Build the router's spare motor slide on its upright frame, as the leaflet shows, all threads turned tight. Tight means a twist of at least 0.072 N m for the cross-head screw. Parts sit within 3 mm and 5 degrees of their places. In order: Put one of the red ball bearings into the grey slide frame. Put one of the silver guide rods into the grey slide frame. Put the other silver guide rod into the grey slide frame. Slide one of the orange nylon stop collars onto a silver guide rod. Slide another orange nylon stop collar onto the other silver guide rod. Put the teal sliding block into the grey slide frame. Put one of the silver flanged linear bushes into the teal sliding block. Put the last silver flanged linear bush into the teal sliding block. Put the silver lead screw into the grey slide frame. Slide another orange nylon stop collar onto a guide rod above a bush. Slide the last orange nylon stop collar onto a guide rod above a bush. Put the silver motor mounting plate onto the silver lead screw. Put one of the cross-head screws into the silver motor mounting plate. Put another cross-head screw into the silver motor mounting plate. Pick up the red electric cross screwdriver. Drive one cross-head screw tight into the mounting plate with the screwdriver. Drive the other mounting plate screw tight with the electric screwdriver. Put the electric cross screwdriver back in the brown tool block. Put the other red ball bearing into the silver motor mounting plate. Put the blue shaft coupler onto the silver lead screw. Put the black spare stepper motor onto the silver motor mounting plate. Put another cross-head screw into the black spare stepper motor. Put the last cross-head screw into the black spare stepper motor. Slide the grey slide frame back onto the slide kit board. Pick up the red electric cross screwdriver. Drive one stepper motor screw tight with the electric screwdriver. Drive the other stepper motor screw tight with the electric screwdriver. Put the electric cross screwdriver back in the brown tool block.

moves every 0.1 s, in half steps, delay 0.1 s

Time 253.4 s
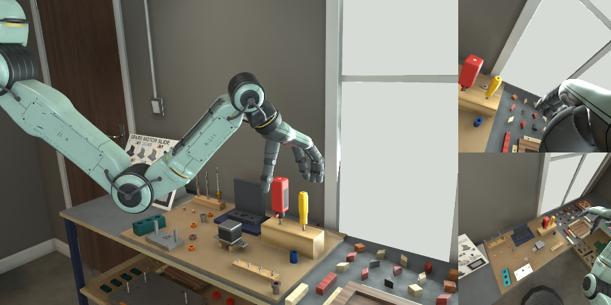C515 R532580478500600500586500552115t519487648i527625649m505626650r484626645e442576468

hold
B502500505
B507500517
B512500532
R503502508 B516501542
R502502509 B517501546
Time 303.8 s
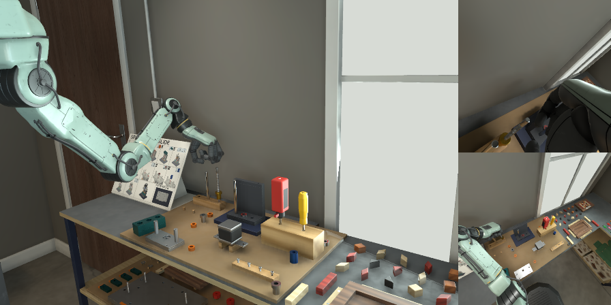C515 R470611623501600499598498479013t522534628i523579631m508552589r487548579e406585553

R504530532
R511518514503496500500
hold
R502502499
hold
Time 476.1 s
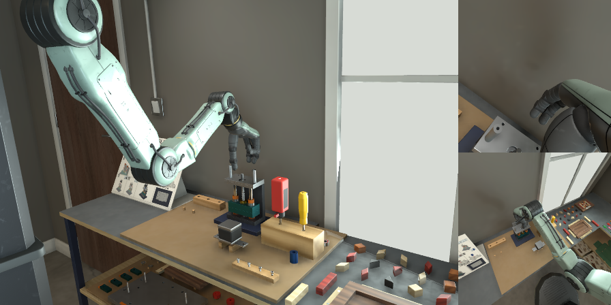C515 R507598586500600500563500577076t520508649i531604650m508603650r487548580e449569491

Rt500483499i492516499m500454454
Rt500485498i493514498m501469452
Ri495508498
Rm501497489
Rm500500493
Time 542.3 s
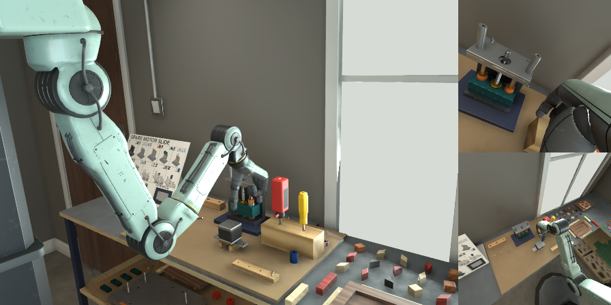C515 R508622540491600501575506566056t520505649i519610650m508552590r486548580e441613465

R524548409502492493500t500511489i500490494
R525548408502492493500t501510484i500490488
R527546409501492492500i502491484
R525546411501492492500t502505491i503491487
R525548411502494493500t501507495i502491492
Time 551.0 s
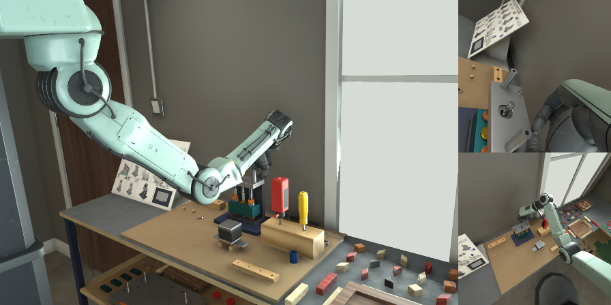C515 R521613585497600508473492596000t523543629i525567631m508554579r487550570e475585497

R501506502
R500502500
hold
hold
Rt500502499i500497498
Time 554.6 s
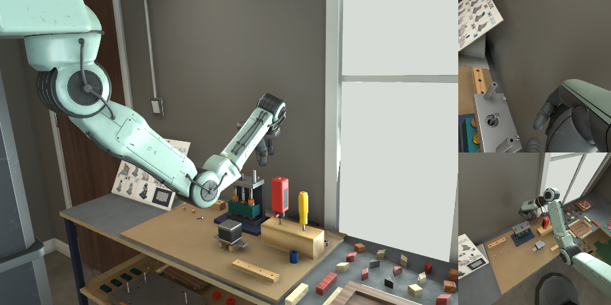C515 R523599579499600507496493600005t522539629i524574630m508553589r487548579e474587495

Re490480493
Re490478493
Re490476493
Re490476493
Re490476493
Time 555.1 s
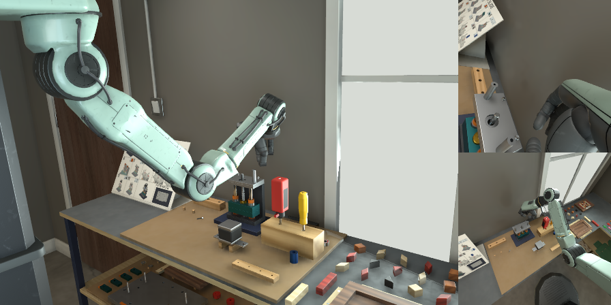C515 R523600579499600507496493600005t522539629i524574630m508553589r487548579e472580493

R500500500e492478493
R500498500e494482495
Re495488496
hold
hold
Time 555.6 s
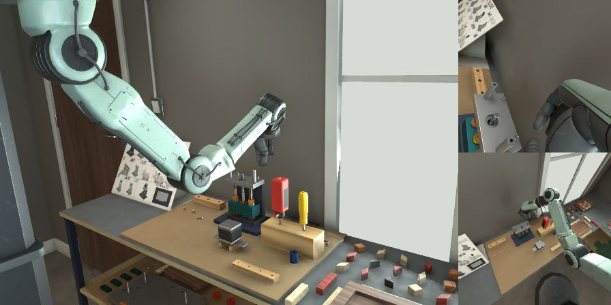C515 R523599579499600507496493600005t522539629i524574630m508553589r487548579e470576492

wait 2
Ri500500501
Rt500495506i499507509m499500508
Rt500481517i498524519m498506529
Rt500463519i501539517m497533551
Rt500460512i508540507m502559548
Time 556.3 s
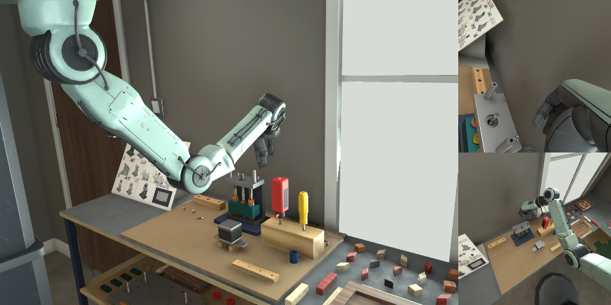C515 R523599579499600507496493600043t522518646i524603650m507559622r487548579e470576492

Rt498472503i505521500m502564528
Rt498486498i505509498m501537507
Rt498494498m500518499
Rm500507499
R501494492500506500500t499502501i500500499m500498500
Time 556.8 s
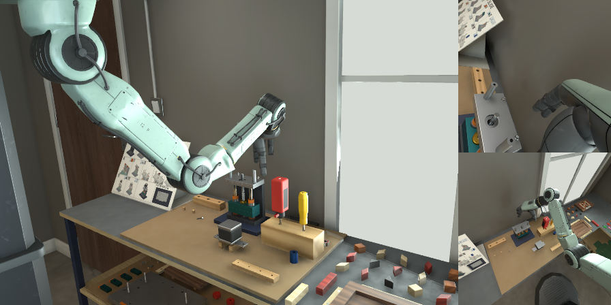C515 R523599579499600507496493600114t520489648i530620651m508624650r487548579e470576492

R508474471497518500500t500506501i500498499m500491500
R514458452496530501500t500510501i500495499m500488500
R516454442497536500500t500510500i500493499m500489500
R517462439497536500500i501492499m500490500
R518474438496536501500t500505499i501491500m500490500
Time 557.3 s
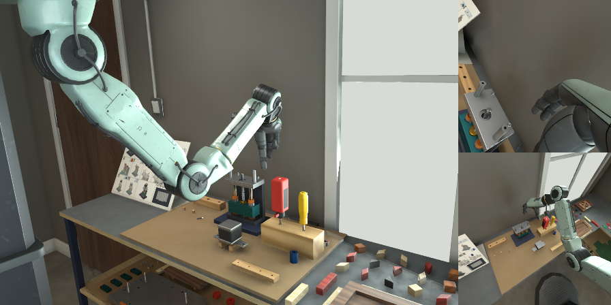C515 R526591569501600505519495598092t520500651i530612650m508611650r487548579e469579488

R520486437494536502500t500504499i500490500m500489500
R520500434494536502500t500507500i500490500m500494500
R522510433496534501500t500509500i500496500m500495500
R520518434497534502500t500510500i500496500m500496500
R520518440497530502500t500499500i500499500m500499500
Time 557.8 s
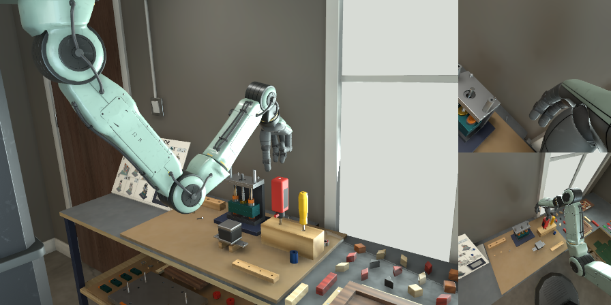C515 R532590551501600502551498586070t520510649i531599650m508598650r487548579e465584481

R513514458496520501500t500501500i500495500m500497500r500500499
R507508477497512500500i500498500m500499500r500500501
R503504490t500503500r500500501
Rt500504500
Rt500504500
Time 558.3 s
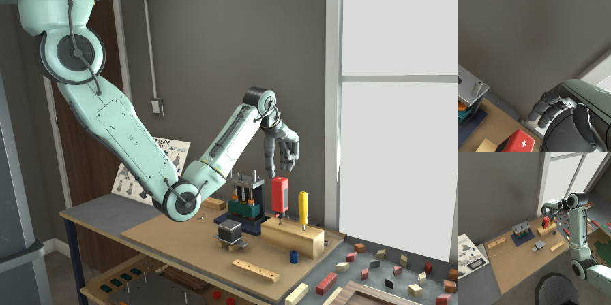C515 R534592542500600500563500578064t519513649i531596650m508596650r487548580e463587476

Rt500500499i500499500m500499500
R500504500t500500499i500500499m501500500
R500518500t500501500i500501500
R500532500500502500500t500502500i500501500
R499536498
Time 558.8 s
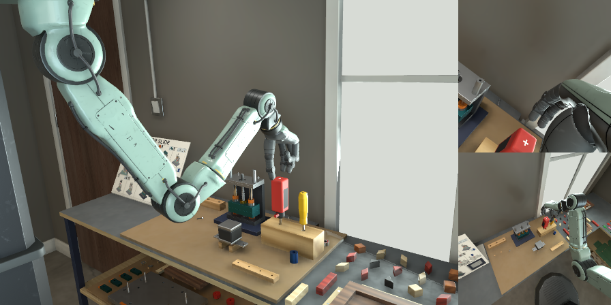C515 R534595542500600500563500578061t520515649i531596650m509595650r487548580e462587476

R499534498i500499500m499500500
R499528498
R500522500
R500520500
R500520500
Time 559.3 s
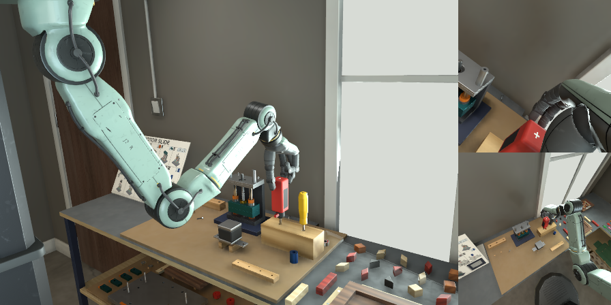C515 R534603542500600500563500577060t520516649i531596650m508596650r487548580e458589473

R500520500
R500520500
R500520500
R498518501
hold
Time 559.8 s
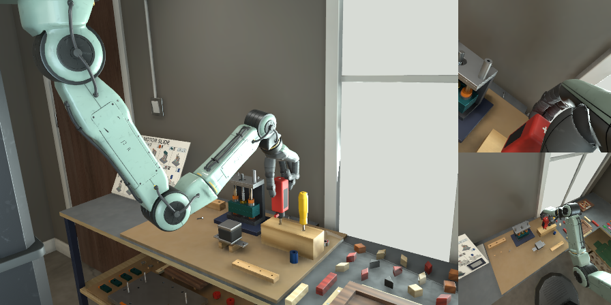C515 R534609542500600500563500577060t520516649i531596650m508596650r487548580e456591472

R500502500
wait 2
Rt500502500i500497500m500497500
Rt500505500i500495500m500495500
Ri500495500m500495500
Rt500504500i500495500m500495500
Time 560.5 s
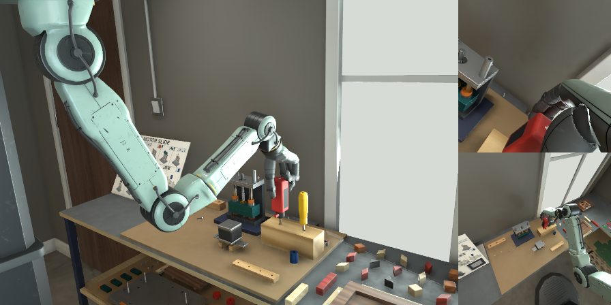C515 R534609542500600500563500577055t520518649i531593650m508593650r487548580e456591472

Rt500504500i500495500m500495500
Rt500504500i500495500m500495500
Rt500504500i500495500m500495500
Rt500504500i500495500m500495500
Rt500504500i500495500m500495500
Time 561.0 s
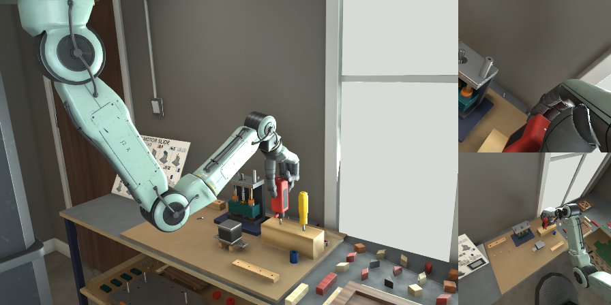C515 R534609542500600500563500577041t520524649i531585650m508585650r487548580e456591472

Rt500507499i499497499m500497499r500500499
Rt501519496i499492498m500492497r500500497
R499500498t502530491i498487496m500487494r500500496
Rt503531491i498485496m500486494r500500496
Rt503531491i498483496m499484495r500500497
Rm499484495r500500497
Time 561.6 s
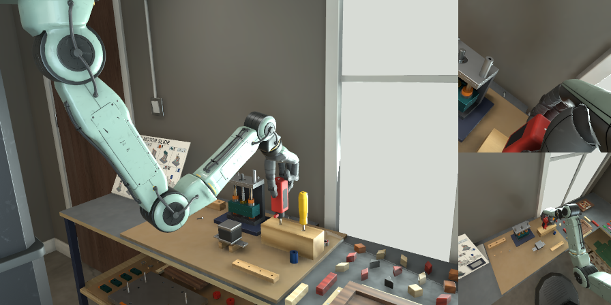C515 R534609542500600500563500577036t520527648i530582650m508582649r487549575e456591472

Rr500500497
Rr500501497
R500498500r500501497
R500494500
R500486500r500501497
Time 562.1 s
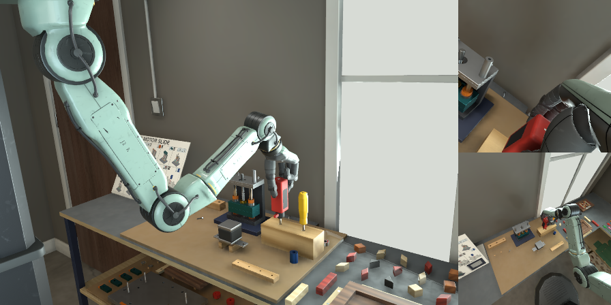C515 R534609542500600500563500577036t520527649i530582650m508582650r487550571e456591472

R500476500
R500468500
R500462500i499484495r499502499
R500462500
R500462500
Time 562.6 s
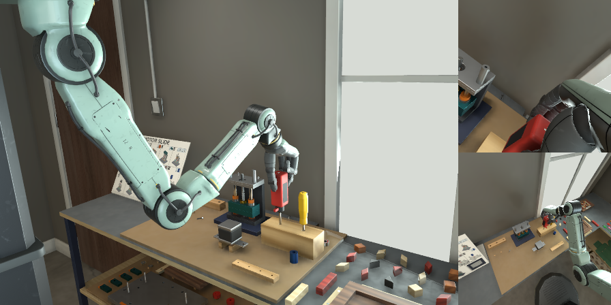C515 R534602542500600500563500577036t520527649i531582650m508582650r486552568e459589474

R500464500
R499464498
R499460498
R500448500
R497440510
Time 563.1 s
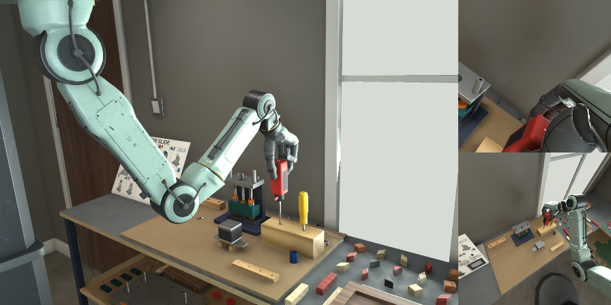C515 R534592542500600500563500577036t520527649i531582650m508582650r486552567e463586477

R488434537
R478434564
R472442582
R471450587
R471452587
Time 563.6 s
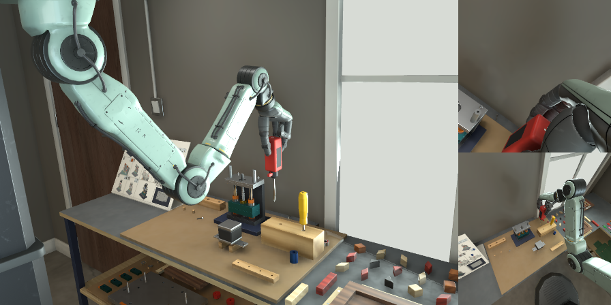C515 R530577554500600500563500577036t520527649i531582650m508582650r486552567e468579488

R473452586502500499500
R471452585
R472458579
R477474563500500497500
R486490541
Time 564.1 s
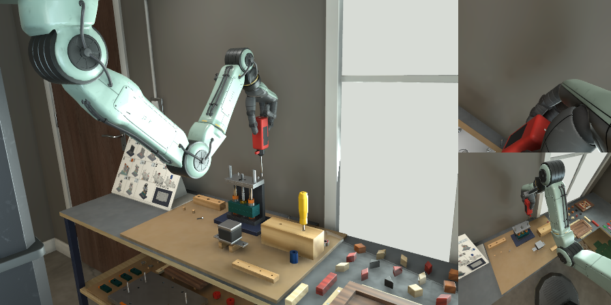C515 R522565578500600500563500577036t520527649i531582650m508582650r486552567e468568505

R495500516
R500504503
hold
hold
hold
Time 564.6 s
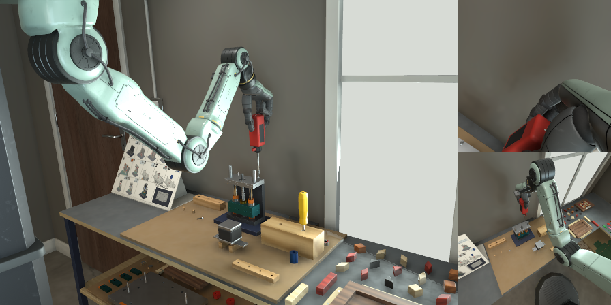C515 R521565584501600500564499577036t520527649i531582650m508582650r486552567e467567508

R496500498
R495502496
R496504495
R498504497
R499502498
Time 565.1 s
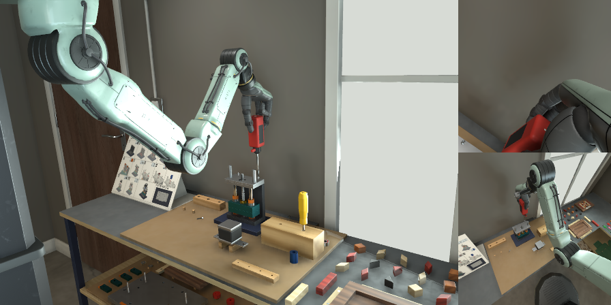C515 R520566583501600500563499577036t520527649i531582650m508582650r486552567e466568507

R500502500
R500502500
R499506498
R500510500
R500512500
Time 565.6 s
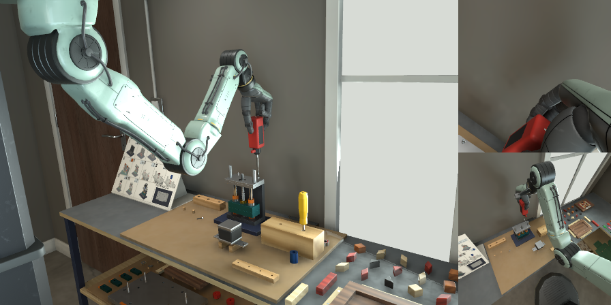C515 R520566583502600500563499577036t520527649i531581650m508582650r486552567e466568507

hold
hold
hold
hold
R500512500
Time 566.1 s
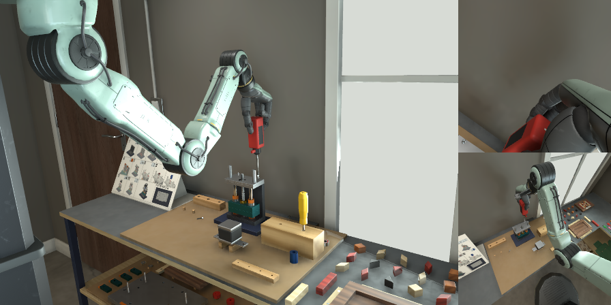C515 R520566583502600501563499577036t520527649i531581650m508582650r486552567e466569507

hold
hold
hold
hold
R500512500
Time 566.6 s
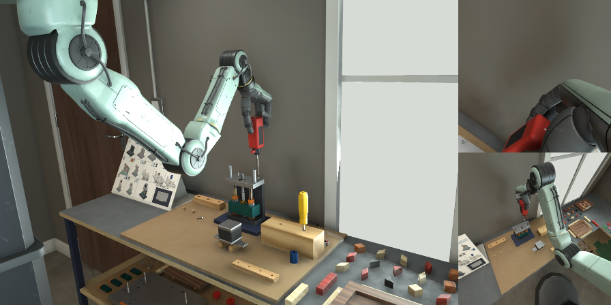C515 R520567583502600501563499577036t520527649i531581650m508582650r486552567e466569507

hold
hold
hold
Rt504532491m499485494
hold
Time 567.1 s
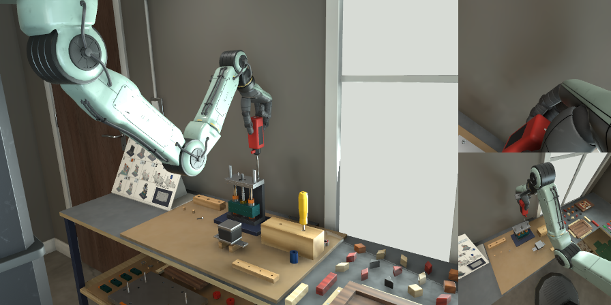C515 R520567583502600501563499577036t520527649i531581650m508582650r486552567e466569507

hold
R503512500
hold
R500512500
R500512500
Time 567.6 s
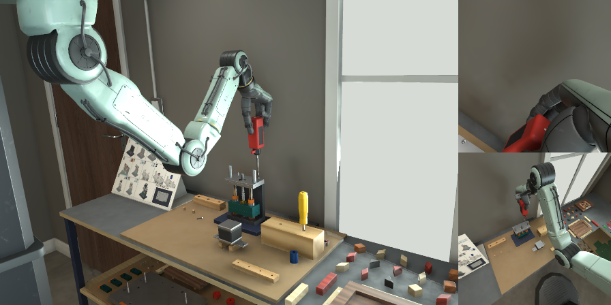C515 R520567583501600500563499577035t520527649i531581650m508582650r486552567e466569507

hold
hold
hold
hold
R500512500
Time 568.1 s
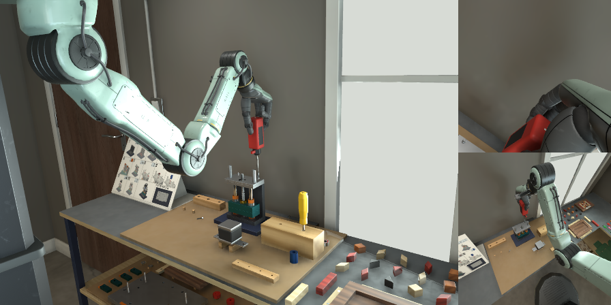C515 R520567583501600500563499577035t520527649i531581650m508582650r486552567e466569506

hold
hold
hold
hold
R502512499
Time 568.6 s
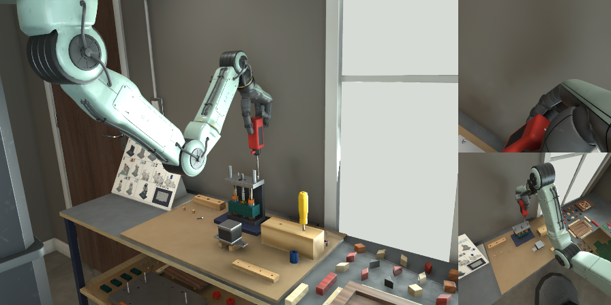C515 R520567583501600500563499577035t520527649i531581650m508582650r486552567e466569506

hold
hold
R501512502
hold
hold
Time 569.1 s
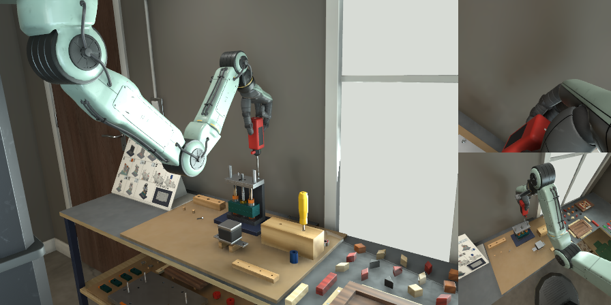C515 R520567583501600501563499577035t520527649i531581650m508582650r486552567e466569506

R500512500
hold
hold
hold
R500514500
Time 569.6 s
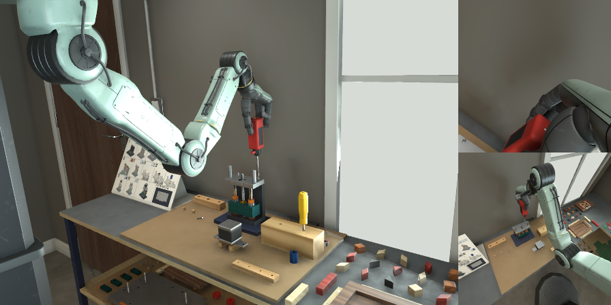C515 R520567583501600500563499577035t520527649i531581650m508582650r486552567e466569506

hold
hold
hold
hold
hold
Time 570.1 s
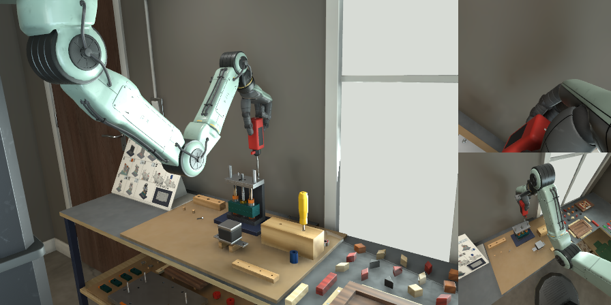C515 R520567583502600501563499577035t520527649i531581650m508582650r486552567e465569506

hold
hold
hold
hold
hold
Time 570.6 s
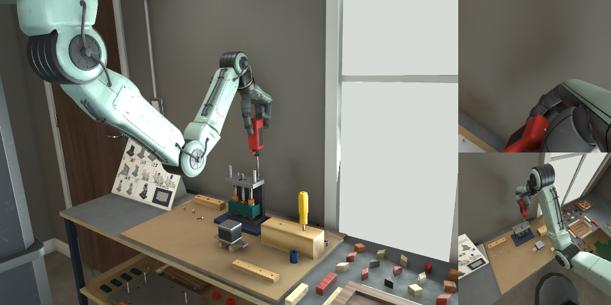C515 R520568583501600500563499577035t520527649i531581650m508582650r486552567e465569506

R503510500500502500500
hold
hold
hold
hold
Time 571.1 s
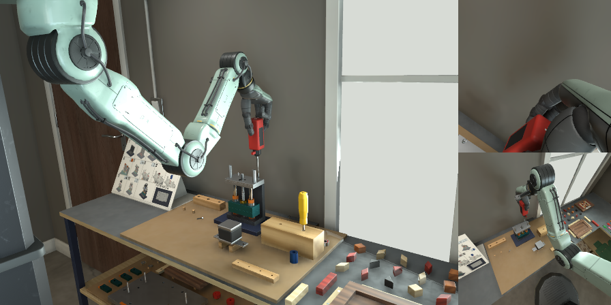C515 R520568583502600501563499577035t518527648i531581650m508583650r486552567e465569506

R502510499t508532490i497486496m499483494
hold
Rt511532491
hold
hold
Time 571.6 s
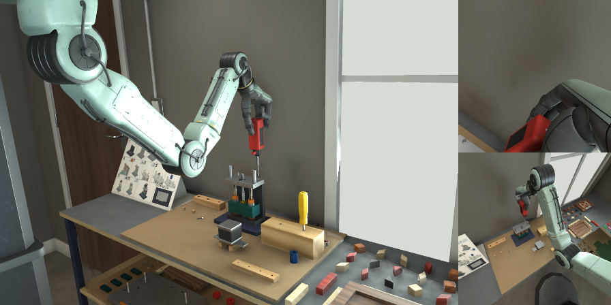C515 R520568583502600501563498577036t518527648i530581650m508583650r486552567e465569506

hold
hold
hold
Rt511532491
hold
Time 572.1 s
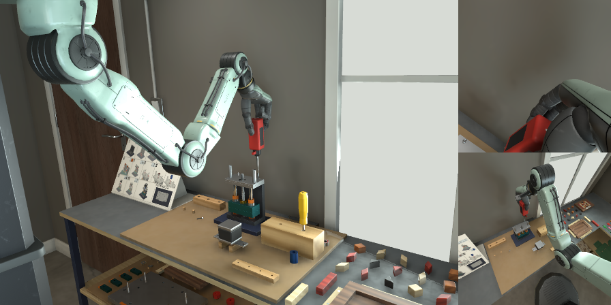C515 R519568583502600501563498578035t516527648i531581650m508583650r486552567e465569506

hold
Rt513532490
hold
hold
hold
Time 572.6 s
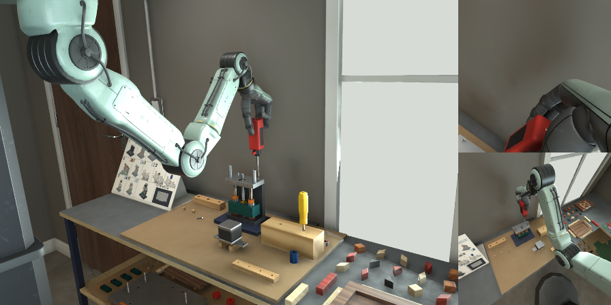C515 R520568583502600501563498578036t519527648i531582650m508583650r486552567e466569506

hold
hold
Ri498483496
hold
hold
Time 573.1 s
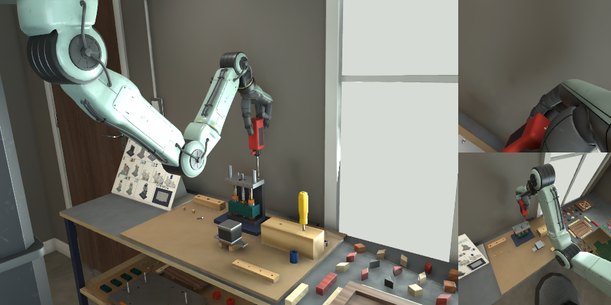C515 R520568583502600501563498578035t521528648i531582650m508583650r486552567e465569506

hold
hold
hold
hold
hold
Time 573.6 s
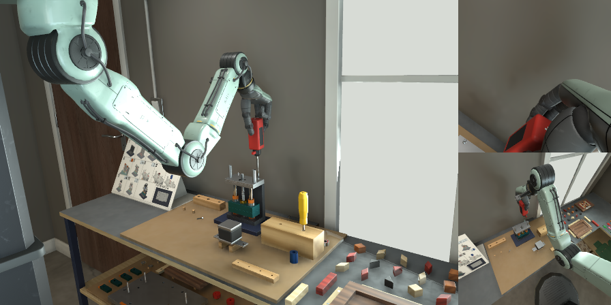C515 R519568584502600501562498578035t517528648i531581650m509584650r486552567e465569506

hold
Rt516532491i498486496m498481493
R502510496498504501500
R502506496498502501500
R503504498498500501500t517532490i497486496
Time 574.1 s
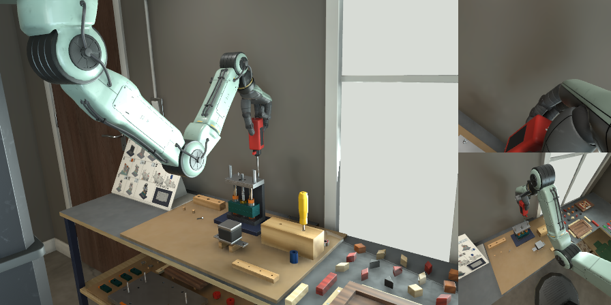C515 R519568583502600501562498579035t515528648i532581650m509584650r486552567e466569506

R503502498498498501500
R502500499500496500500
R502500499
R500498497500502500500
R500496497
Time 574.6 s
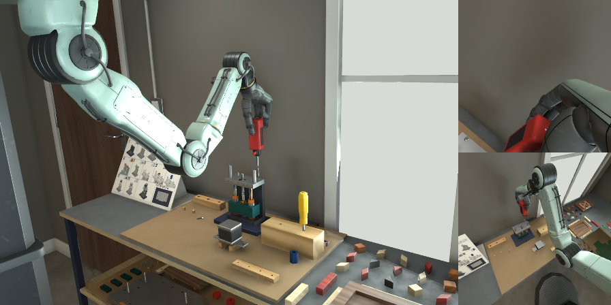C515 R520568583501600501557498582036t518527648i531581650m509583650r486552567e467569505

R502494499
R500484500t516533490
R499476498500506500500
hold
R499476498t504532491m499483494
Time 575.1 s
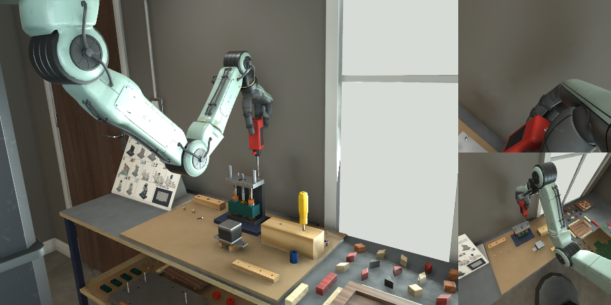C515 R520567583501600500557500582036t519527648i531581650m508583650r486552567e467569506

hold
hold
hold
R498488497502498499500
R498496497500494500500
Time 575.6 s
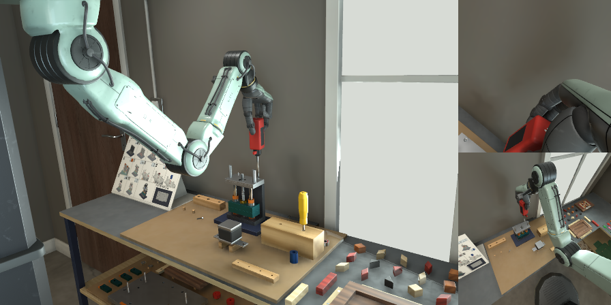C515 R520567583501600500558499581036t516527649i531581650m509584651r486552567e467569506

R495504494498490501500
R499508496498490501500t503532490i499484495m499484494
R502498499498494501500
R500486500
R497488500500498500500
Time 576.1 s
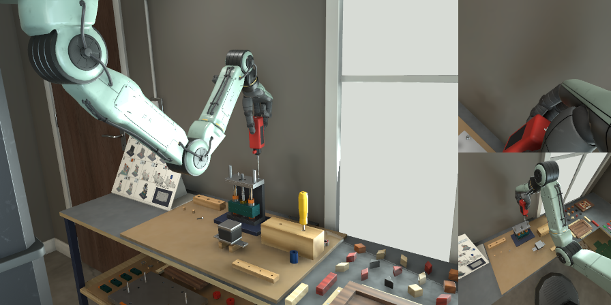C515 R520566583501600501552499586036t518527649i531581650m508583650r486552567e468568505

hold
R499498498
Rt502532490
hold
R500502500
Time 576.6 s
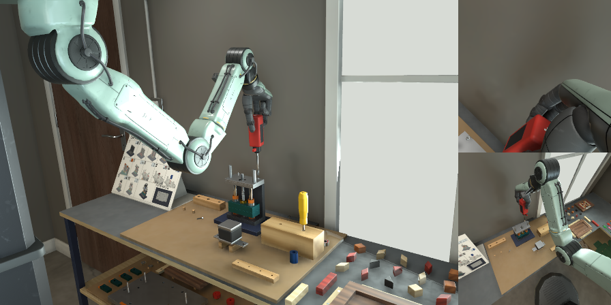C515 R520565583501600501551499586036t518527649i531581650m508583650r486552567e469567506

R499506498
R499506498
R500506500
R500504500
R497504500
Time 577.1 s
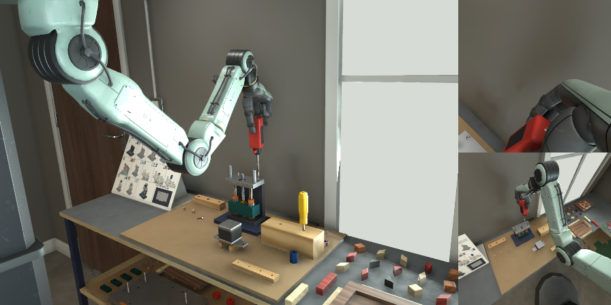C515 R520567583501600501551499586036t517527649i531581650m508583650r486552567e468568505

R497504500
R499504498
R500506500
R500510500t502531490i498485496
hold
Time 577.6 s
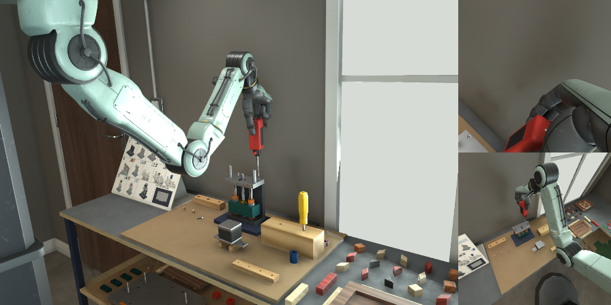C515 R520568583501600501551498586035t517527649i531581650m508583650r486552567e468569505

hold
hold
Rt507532491i498487496
hold
Rt511532492i498488497
